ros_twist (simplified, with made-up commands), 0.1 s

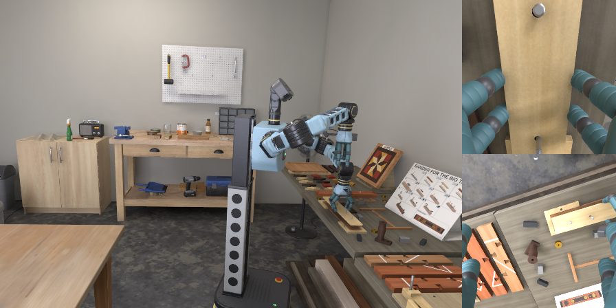R 386 -251 351, 0 0 -100, 0 100 0, 112, tips 19 -66 131, 19 66 131, -19 66 131, -19 -66 131. L 437 -22 42, 0 1 -100, -96 -29 0, 51, tips 19 33 130, 19 -35 131, -19 -34 131, -19 33 131. Base. Camera 216 -1718 660, -22 95 -21, 97 23 4

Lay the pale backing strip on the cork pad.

right_twist: {linear: {x: 0.000, y: 0.000, z: 0.000}, angular: {x: 0.00, y: 0.00, z: 0.00}}
right_gripper: {position: 0.112}
right_thumb: {thumb_x: 0.000, thumb_y: 0.000, thumb_z: 0.000}
right_index: {index_x: 0.000, index_y: 0.000, index_z: 0.000}
right_middle: {middle_x: 0.000, middle_y: 0.000, middle_z: 0.000}
right_ring: {ring_x: 0.000, ring_y: 0.000, ring_z: 0.000}
left_twist: {linear: {x: 0.000, y: 0.001, z: -0.017}, angular: {x: 0.00, y: 0.00, z: 0.00}}
left_gripper: {position: 0.037}
left_thumb: {thumb_x: 0.000, thumb_y: 0.000, thumb_z: 0.000}
left_index: {index_x: 0.000, index_y: 0.000, index_z: 0.000}
left_middle: {middle_x: 0.000, middle_y: 0.000, middle_z: 0.000}
left_ring: {ring_x: 0.000, ring_y: 0.000, ring_z: 0.000}
cmd_vel: {linear: {x: 0.000, y: 0.000}, angular: {z: 0.00}}
